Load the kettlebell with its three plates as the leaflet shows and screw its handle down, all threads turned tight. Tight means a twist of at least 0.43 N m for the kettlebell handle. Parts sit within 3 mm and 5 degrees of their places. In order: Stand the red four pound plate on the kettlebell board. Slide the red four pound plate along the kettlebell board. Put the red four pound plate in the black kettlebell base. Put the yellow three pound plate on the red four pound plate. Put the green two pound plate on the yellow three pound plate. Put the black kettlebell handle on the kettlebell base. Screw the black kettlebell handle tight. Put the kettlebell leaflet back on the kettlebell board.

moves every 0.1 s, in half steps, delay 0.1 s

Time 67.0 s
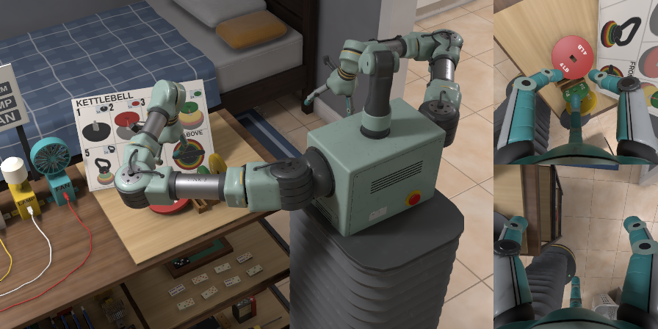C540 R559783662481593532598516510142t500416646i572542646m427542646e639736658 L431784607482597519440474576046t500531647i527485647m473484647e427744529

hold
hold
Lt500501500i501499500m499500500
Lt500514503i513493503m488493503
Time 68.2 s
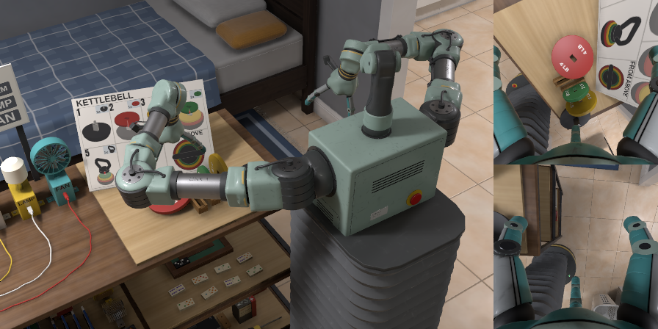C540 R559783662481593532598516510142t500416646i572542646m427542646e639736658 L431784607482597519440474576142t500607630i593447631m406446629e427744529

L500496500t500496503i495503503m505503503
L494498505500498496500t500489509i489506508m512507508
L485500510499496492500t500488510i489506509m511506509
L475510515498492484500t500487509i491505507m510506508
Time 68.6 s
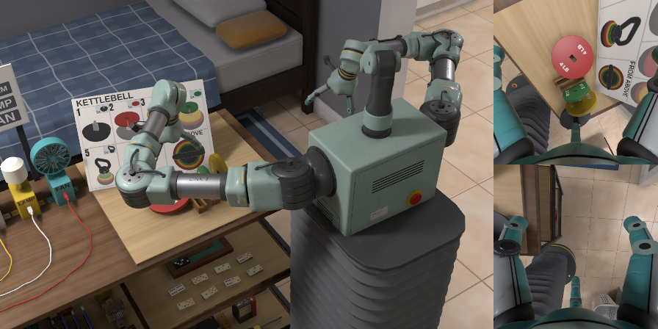C540 R559783662481593532598516510142t500416646i572542646m427542646e639736658 L431784607482597519440474576142t500604631i588449634m411449633e427744529

L470524519498488478500t500496503i495502503m506503504
L470548517495482472500t500486507i482511508m520511509
L475570515494480466500t500498502i498501501m502501502
L483588510492480465500i497502502m502501502
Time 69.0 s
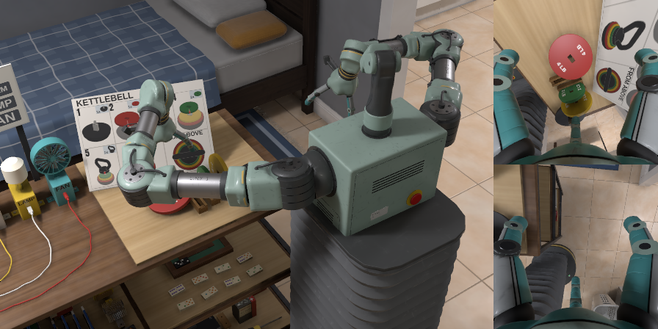C540 R559783662481593532598516510142t500416646i572542646m427542646e639736658 L427786610490598517434481573142t500594639i579454641m420454640e428746532

L488598505492480465500t500502500i506496498m494497498
L492598503493482469500t500501500i504497498m497498498
L494590501493484475500
L496570500496488484500i502499499m498499499
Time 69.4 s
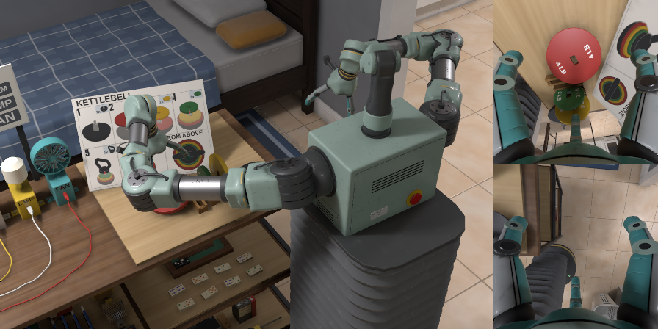C540 R559783662481593532598516510142t500416646i572542646m427542646e639736658 L424803612511599512423501564142t500590642i577455642m423456643e430754536

L500548500497492490500
L502524498
L502508500
hold
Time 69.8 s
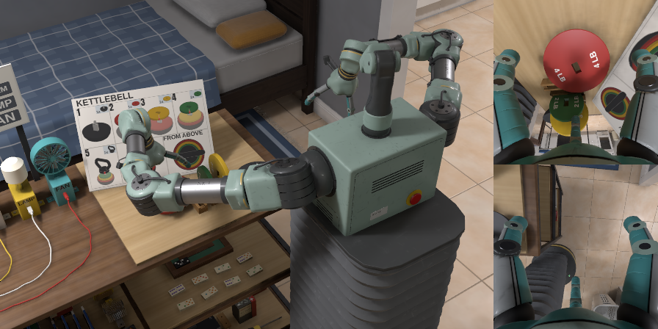C540 R559783662481593532598516510142t500416646i572542646m427542646e639736658 L424813612518598510420509560142t500591642i579454641m421454642e431759537

hold
hold
L504502500
L506510499
L508524503
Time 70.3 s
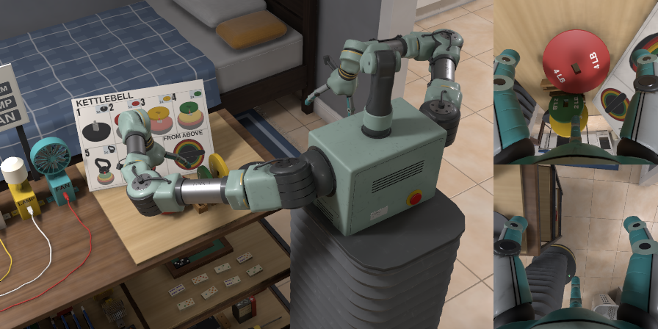C540 R559783662481593532598516510142t500416646i572542646m427542646e639736658 L424814612518598510420509560142t500591642i579454641m421454642e431759538

L511534505
L513542505
L513544505500502500500
L512542503
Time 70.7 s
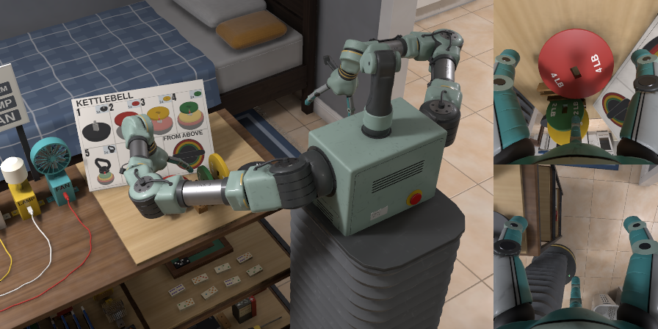C540 R559783662481593532598516510142t500416646i572542646m427542646e639736658 L425820613518598510420509560142t500591642i579454641m421454642e432762538

L510538503
L510536503
L508532503
L508526501
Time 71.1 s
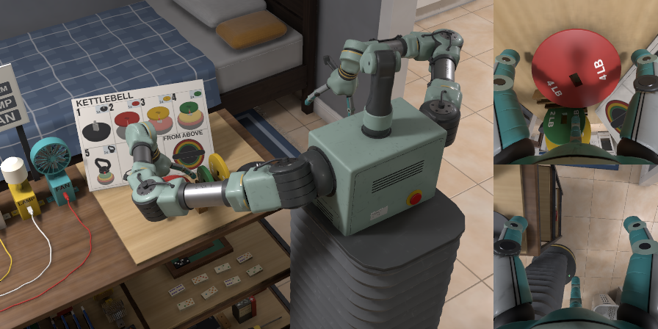C540 R559783662481593532598516510142t500416646i572542646m427542646e639736658 L427827614519598510421509560142t500591642i579454641m421454642e433766539

L506518499
L504508500
hold
hold
